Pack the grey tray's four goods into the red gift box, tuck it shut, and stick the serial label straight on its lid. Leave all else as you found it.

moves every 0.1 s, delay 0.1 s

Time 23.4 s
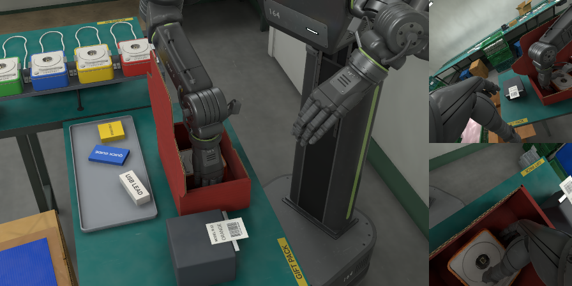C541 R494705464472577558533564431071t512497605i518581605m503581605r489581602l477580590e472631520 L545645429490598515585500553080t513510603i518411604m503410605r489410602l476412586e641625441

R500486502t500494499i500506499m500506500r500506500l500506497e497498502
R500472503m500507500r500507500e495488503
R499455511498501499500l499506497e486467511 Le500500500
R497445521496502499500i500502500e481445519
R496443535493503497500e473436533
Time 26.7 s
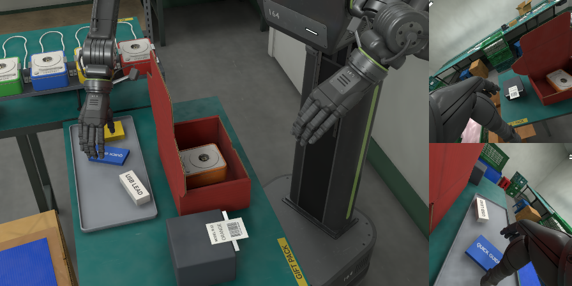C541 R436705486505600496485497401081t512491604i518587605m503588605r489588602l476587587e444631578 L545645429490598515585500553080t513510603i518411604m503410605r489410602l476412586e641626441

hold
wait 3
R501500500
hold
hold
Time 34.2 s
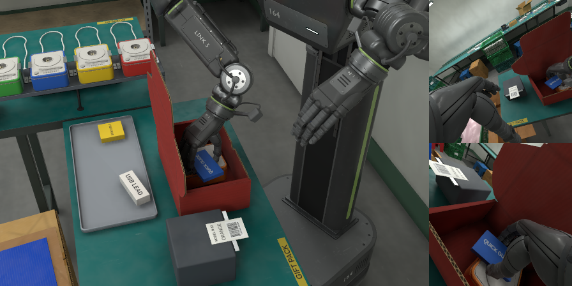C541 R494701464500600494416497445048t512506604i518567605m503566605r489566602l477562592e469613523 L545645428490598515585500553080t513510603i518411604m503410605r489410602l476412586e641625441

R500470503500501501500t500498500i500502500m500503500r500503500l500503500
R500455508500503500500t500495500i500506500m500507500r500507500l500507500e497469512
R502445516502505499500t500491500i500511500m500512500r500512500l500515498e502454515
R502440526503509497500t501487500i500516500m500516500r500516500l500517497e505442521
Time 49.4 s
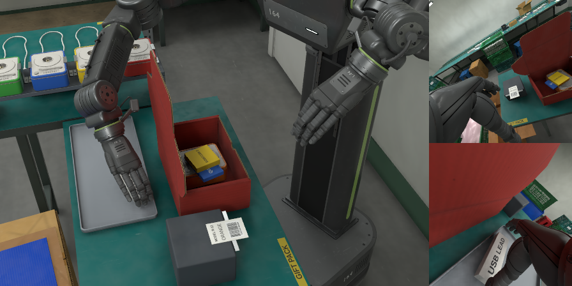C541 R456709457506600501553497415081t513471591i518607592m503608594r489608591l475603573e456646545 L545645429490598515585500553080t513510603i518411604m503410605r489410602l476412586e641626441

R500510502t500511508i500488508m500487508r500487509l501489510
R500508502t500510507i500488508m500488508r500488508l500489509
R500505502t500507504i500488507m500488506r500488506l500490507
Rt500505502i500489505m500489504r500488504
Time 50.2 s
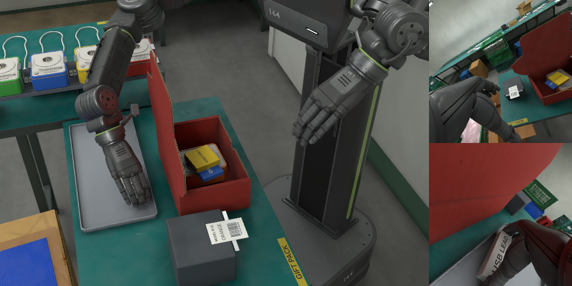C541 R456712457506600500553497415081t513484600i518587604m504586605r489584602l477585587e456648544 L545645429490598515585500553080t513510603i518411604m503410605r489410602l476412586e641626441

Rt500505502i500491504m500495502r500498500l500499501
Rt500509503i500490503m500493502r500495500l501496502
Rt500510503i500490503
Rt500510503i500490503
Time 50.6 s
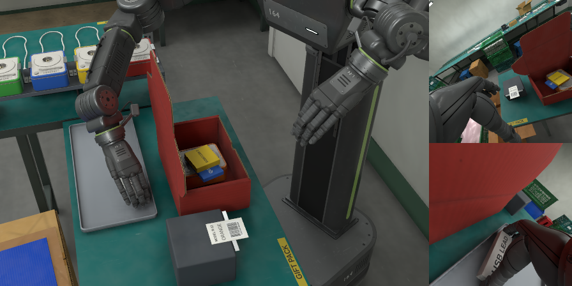C541 R456712457506600500553497415081t512486601i518589604m504588605r489584602l476585588e456648544 L545645429490598515585500553080t513510603i518411604m503410605r489410602l476412586e641625441

Rt500508502i499489503
R500500501
R500499501
R500496501
R500491501
R501485501e496489501
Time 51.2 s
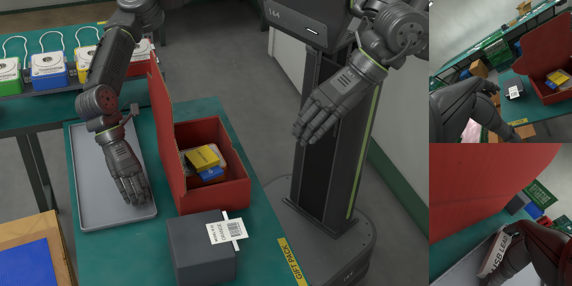C541 R456711457506600501553497415081t513488602i518589604m503587606r489582602l477581589e456648544 L545645429490598515585500553080t513510603i518411604m503410605r489410602l476412586e641625441

R501481502
R501479502
R500484502
hold
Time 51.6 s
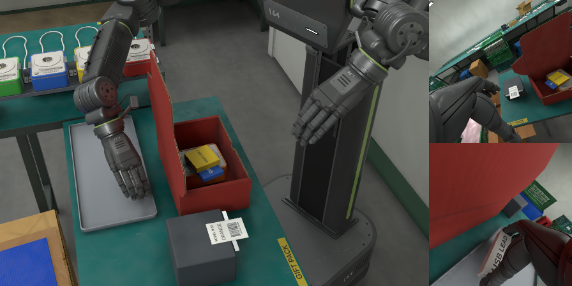C541 R456705457506600501553497415081t513489602i518589604m503587606r489582602l477581589e454644546 L545645429490598515585500553080t513510603i518411604m503410605r489410602l476412586e641625441

Rt499506501i499487503
hold
hold
R500488501500501500500i500489503m500496500r500499500
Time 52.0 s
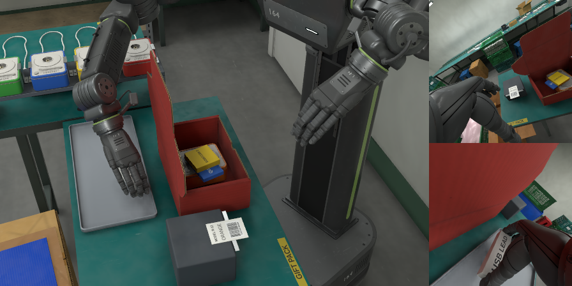C541 R456705457506600501553497415081t513489602i517588604m503587606r489582602l477581589e454643546 L545645428490598515585500553080t513510603i518411604m503410605r489410602l476412586e641625441

R499476501501502500500
R497459500502506499500
R495447500502509498500i499487503e491469504
R493437500503514496500e491463506
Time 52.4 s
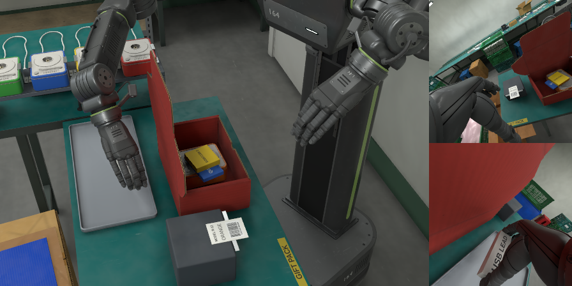C541 R455697457506600502550498413081t513489602i518589604m503587605r489581602l477581589e453640546 L545645429490598515585500553080t513510603i518411604m503410605r489410602l476412586e641625441

R492431500504517496500e492459505
R493428500505520495500i499489503m501496500e494457506 Le499498499
R494427501505521496500e497456507
R496426502504522496500e498456507
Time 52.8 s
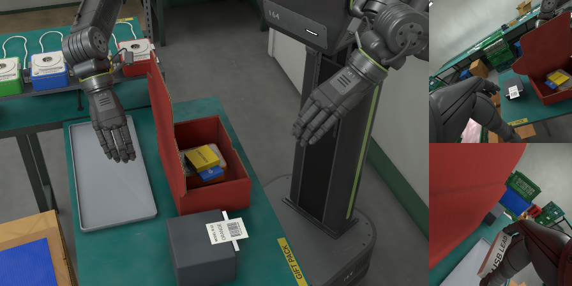C541 R453676456511599504533500406081t513489602i518589604m504587605r489581602l477581589e450628549 L545645428490598515585500553080t513510603i518411604m503410605r489410602l476412586e641626441

R499428504504523497500t499505501i499487503e500456508
R504428506504523498500e503453509
R510429509504524500500e505451511
R519432514503524503500e508447515
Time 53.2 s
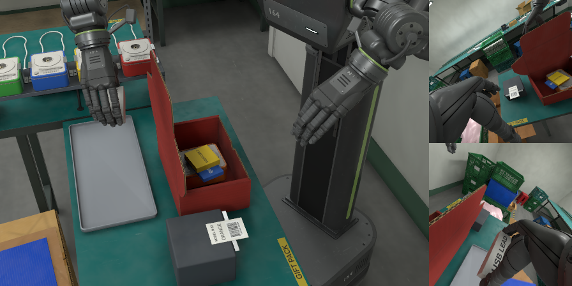C541 R453653457515599505508504400081t513488602i518588604m504586605r489581602l477581589e450613552 L545645429490598515585500553080t513510603i518411604m503410605r489410602l476412586e641625441

R530437518502524505500e510447518
R542448523501523507500e514446521
R551460527500522508500e517448520
R559476530499522509500
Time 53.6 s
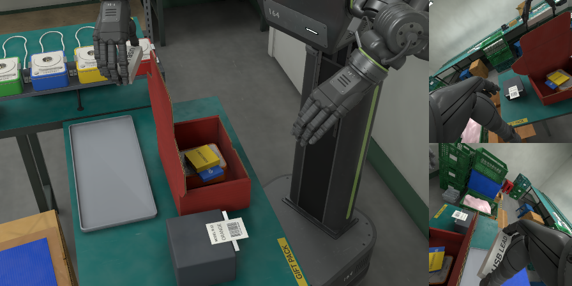C541 R463634462511599504482506402081t513488602i518588604m504586605r489581602l477581589e453596557 L545645429490598515585500553080t513510603i518411604m503410605r489410602l476412586e641625441

R563490531499521509500
R564505531498521509500
R561519530497521508500
R553533528496522506500e526473484
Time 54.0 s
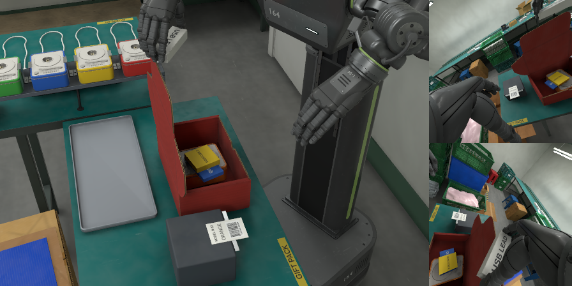C541 R482631471501600501460501408081t513488602i518588604m504586605r489581602l477581589e459581562 L545645429490598515585500553080t513510603i518411604m503410605r489410602l476412586e641625441

R543546525496524504500e525482474
R528556520497524501500e519494466
R515563515497525499500e514506460
R502567510497524497500e510514458
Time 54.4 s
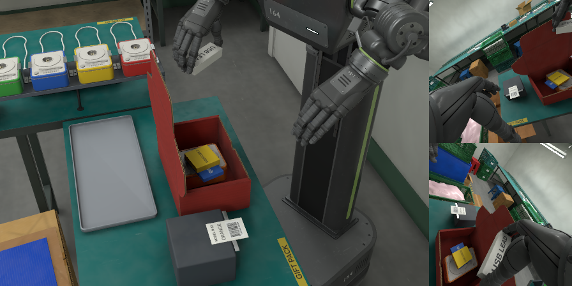C541 R495645478496600498438495422081t513488602i518588604m504586605r489581602l477581589e467575556 L545645429490598515585500553080t513510603i518411604m503410605r489410602l476412586e641625441

R494569507497522497500e505523459
R488570505498520497500e499531461
R486570503498518497500e495540463
R486569502499515497500e493544467
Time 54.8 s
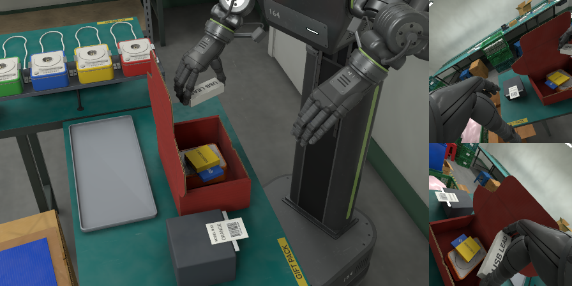C541 R493667480498600496421496439081t513488602i518588604m504586605r489581602l477581589e469580543 L545645428490598515585500553080t513510603i518411604m503410605r489410602l476412586e640625441

R488567502499512497500e493546471
R492562502e495544475
R496555502499504499500
R498545502
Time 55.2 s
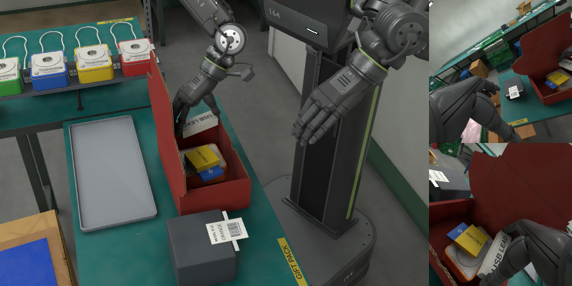C541 R490688480501600495414498449081t513488602i518588604m504586605r489581602l477581589e467594533 L545645428490598515585500553080t513510603i518411604m503410605r489410602l476412586e641625441

R500536502e496533489
R500525501e496526494
R500517501
R500509501
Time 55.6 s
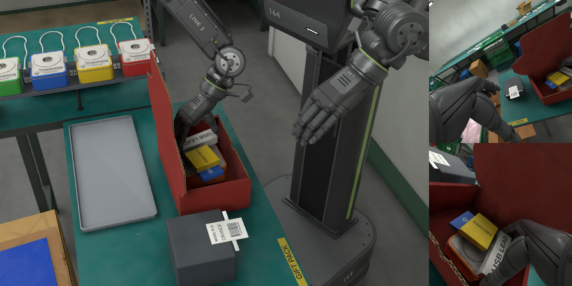C541 R489700480501600495413498450081t513488602i518588604m504586605r489581602l477581589e466605529 L545645429490598515585500553080t513510603i518411604m503410605r489410602l476412586e641625441

R500504502
hold
hold
hold
R500500501t500502500i500494502m500498500
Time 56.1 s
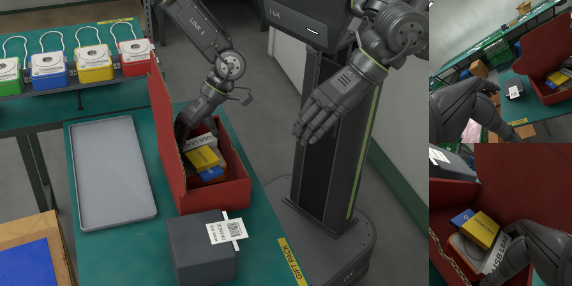C541 R489701480500600494413497450081t513488602i517588604m504586605r489581602l477581589e465608528 L545645429490598515585500553080t513510603i518411604m503410605r489410602l476412586e641625441

R500499501t500501500i500499500m499500500
R500498501t500499500i500501500m500501500r500501500l500501500
R500495502t500498499i500501500m500502500r500502500l500502500
R500486502t500498499i500501500m501502500r500503500l501501500
R501477502t500498499i500501500m500503500r500504500l500503499
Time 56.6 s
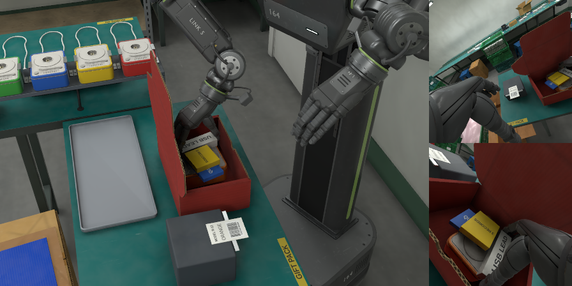C541 R489701480500600494413497450081t513486601i518591603m504588605r489582602l477583588e465607529 L545645428490598515585500553080t513510603i518411604m503410605r489410602l476412586e640625441

R502464502t498495497i500507496m500508496r500510498l500505497e501473510
R504455502t500497498i500507496r500513496l499507496e502466513
R509450504t500499499l499509494e505463514
R512451505t502501501e506466514
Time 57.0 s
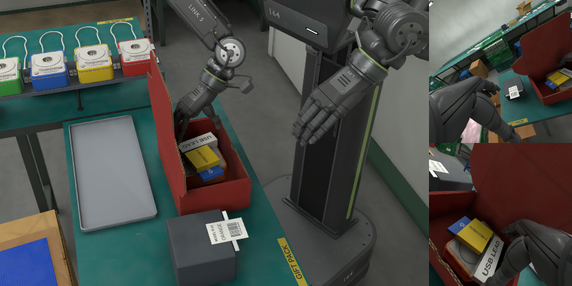C541 R490692480500600494413498450081t512482599i518594602m504594602r489591601l477586587e465600531 L545645429490598515585500553080t513510603i518411604m503410605r489410602l476412586e641625441

R514461505t502501501
R512472505l500502498
R508484504m499500500
Rt499500500
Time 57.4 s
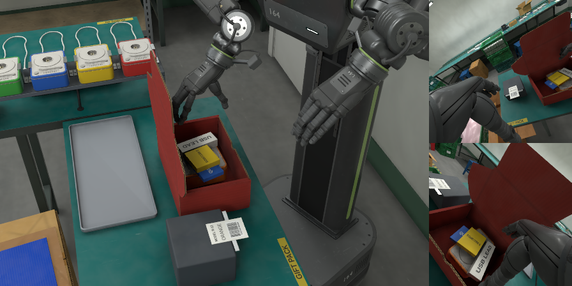C541 R494678481500600494413497450081t514483600i518595602m504596601r489597598l477590584e467590535 L545645429490598515585500553080t513510603i518411604m503410605r489410602l476412586e641625441

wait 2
Rt499500500
hold
Ri500503498 B499502498
B494508493
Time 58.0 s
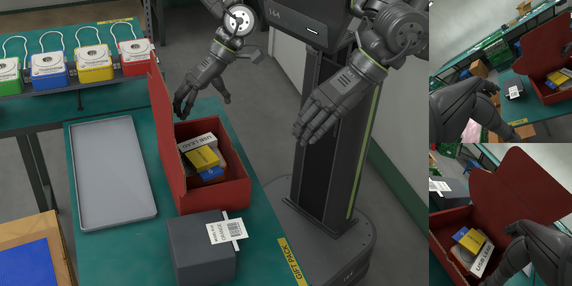C541 R495676481501600494413498450081t513483600i518595602m503596601r489597598l477589585e467590536 L545645429490598515585500553080t513510603i518411604m503410605r489410602l476412586e641625441

B488517486
B481526478
B476534471
B470542465
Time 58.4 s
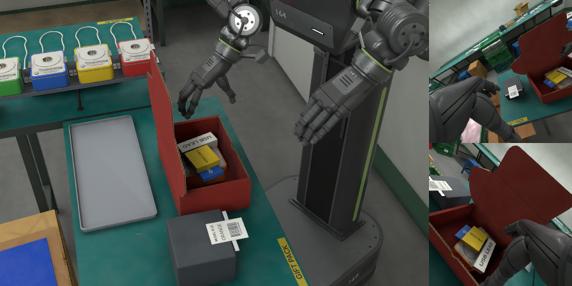C541 R499677483501600494412498453081t513483600i517595602m503596601r489597598l477589585e474590538 L547645428491598515587500550080t513510603i518411604m503410605r489410602l476412586e644626437

B467548460
B464553455
B462556452
R500500500 B460558451
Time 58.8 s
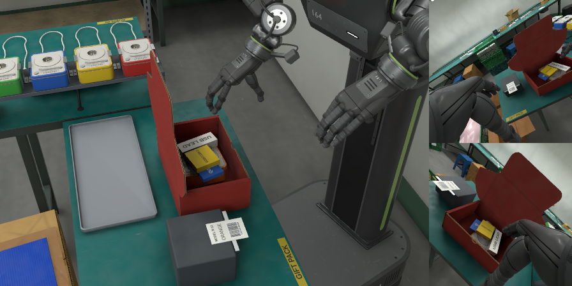C541 R517676485500600494406498465081t513483600i517595602m503596601r489597598l477589585e502590544 L558645425493598516592500538080t513510603i518411604m503410605r489410602l476412586e655625419

B460559451
B460558451
B462555453
B465551457
